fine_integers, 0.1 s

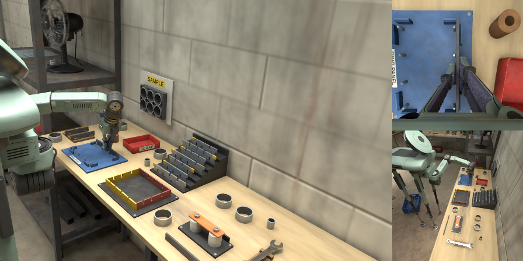R 629 276 35, 0 34 -94, 100 0 0, 6. Camera -44 -997 697, 65 67 -37, 74 -67 7
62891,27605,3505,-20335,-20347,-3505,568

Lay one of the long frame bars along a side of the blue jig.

62913,27504,3407,-20335,-20340,-3531,0
